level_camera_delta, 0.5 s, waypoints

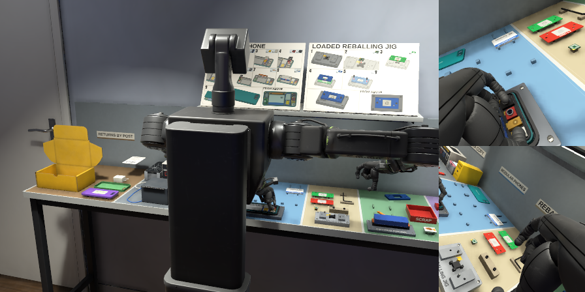R 503 496 1304, -25 94 22, -27 -29 92, 39, tips 13 4 96, 13 75 97, 5 37 62, -8 34 56, -18 33 50. L 211 636 1414, 36 93 -9, -26 0 -97, 22, tips 13 -17 91, 13 -66 92, 5 -37 57, -9 -35 50, -18 -33 47. Base. Camera 667, 0 26 96, 100 0 0

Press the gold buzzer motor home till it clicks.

R500500501500500500501t500500500i500501500m500500500r500500499l500500500 L492492480493503502517t499513505i500490505m500501505r500501503l500500501 B500500500
